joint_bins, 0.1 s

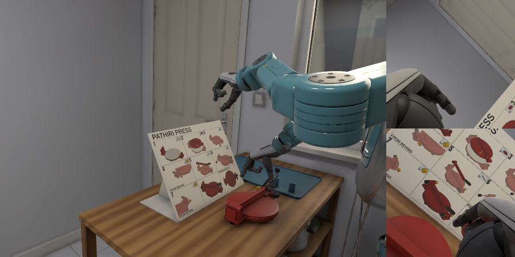R joints 52 1 -83 87 12 -89 90, 432 75 113, 2 6 -100, 99 -10 2, 72, tips 15 -12 123, 16 106 124, 6 43 75. L joints 61 61 -57 124 31 -45 51, 532 191 380, 53 -22 -82, -76 32 -57, 18, tips 15 -24 124, 15 -72 126, 6 -44 74. Torso joints 460. Base. Camera 125 905 466, 57 -80 -21, -81 -59 4

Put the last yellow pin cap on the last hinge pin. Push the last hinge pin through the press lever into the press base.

134 132 132 130 141 131 124 153 128 133 128 128 127 128 128 128 128 129 128 125 130 130 129 121 48 128 128 128 128 128 128 128 128 128 127 128 128 128
